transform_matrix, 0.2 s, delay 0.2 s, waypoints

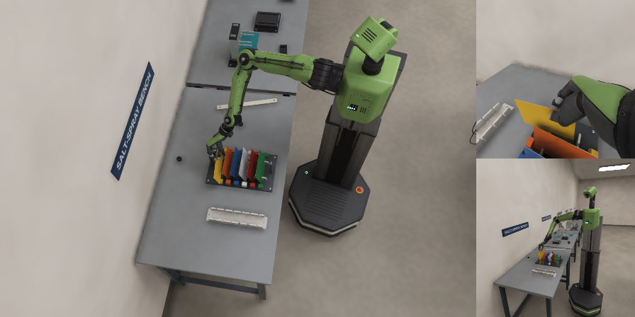R 355 -561 168, 47 26 -84, 33 -94 -10, 0, tips 15 40 124, 21 53 125, 5 52 125, -12 51 122. Base. Camera 1072 -8 1881, -39 -23 -89, -38 92 -8
matrix: 0.820 0.327 0.470 0.355 0.227 -0.939 0.258 -0.561 0.526 -0.105 -0.844 0.168; gripper: 0.000; thumb: 0.015 0.040 0.124; index: 0.021 0.053 0.125; middle: 0.005 0.052 0.125; ring: -0.012 0.051 0.122
base: 0.000 0.000 0.000

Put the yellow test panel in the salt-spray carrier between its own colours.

matrix: 0.849 0.296 0.438 0.311 0.142 -0.926 0.349 -0.588 0.509 -0.234 -0.828 0.152; thumb: 0.016 0.049 0.120; index: 0.021 0.046 0.122; middle: 0.004 0.051 0.124; ring: -0.013 0.049 0.121
